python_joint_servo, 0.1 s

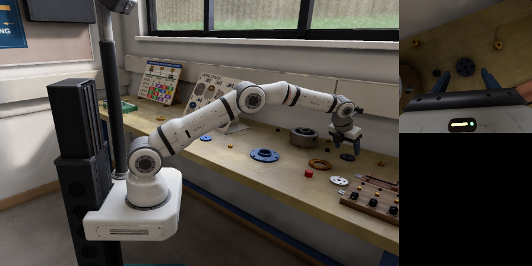R joints -11 56 47 12 50 -24, 863 193 912, 42 24 -88, 50 -87 0, 74. Torso joints 397. Base. Camera 243 -782 1357, 0 93 -36, 100 0 1
arm.servo_j([-0.194, 0.984, 0.820, 0.207, 0.866, -0.425])
arm.gripper.move(0.074)
torso.move(0.397)
base.move(0.000, 0.000, 0.000)

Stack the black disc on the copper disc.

arm.servo_j([-0.198, 1.028, 0.771, 0.203, 0.872, -0.419])
base.move(0.000, 0.000, -0.001)
